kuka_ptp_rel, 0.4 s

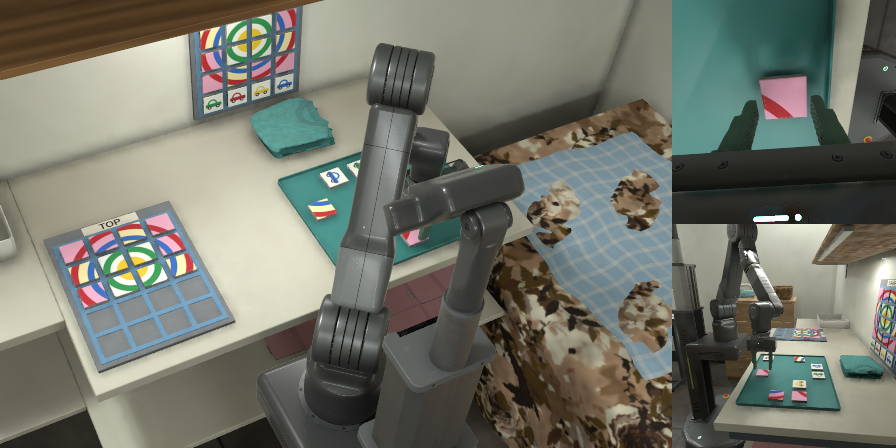R joints 41 42 98 0 40 -131, 356 -340 42, 0 0 -100, -100 -2 0, 53. Torso joints 419. Base. Camera -678 526 1473, 57 -37 -74, -47 -88 7

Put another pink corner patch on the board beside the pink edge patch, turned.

PTP_REL {A1 0.02, A2 2.05, A3 0.39, A4 -0.02, A5 -2.44, A6 0.01}
GRIP(57.5)
